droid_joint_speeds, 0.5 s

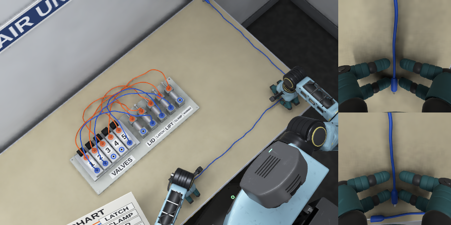R joints -47 32 35 114 47 -83 4, 213 -483 -8, 1 1 -100, 95 -30 0, 13, tips 19 -14 109, 19 14 109, -19 14 108, -19 -14 108. L joints 32 34 -76 114 40 -89 65, 303 72 -8, 0 -2 -100, -99 17 0, 13, tips 19 15 109, 19 -14 109, -19 -14 108, -19 14 108. Torso joints 809. Base. Camera 124 274 1703, 24 -23 -94, -78 -62 -4

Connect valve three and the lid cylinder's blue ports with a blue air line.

[0.01, 0.01, -0.01, -0.01, 0.00, 0.00, 0.00, 0.88, 0.000, 0.000, 0.000, 0.000, 0.000, 0.000, 0.000, 0.001, 0.003, 0.000, -0.002, 0.002, 0.00, 0.00, 0.00, 0.00, 0.00, 0.00, 0.00, 0.88, 0.000, -0.002, 0.000, 0.000, 0.000, 0.000, 0.000, -0.002, 0.000, 0.000, 0.000, 0.000, -0.001, 0.000, 0.000, 0.000]
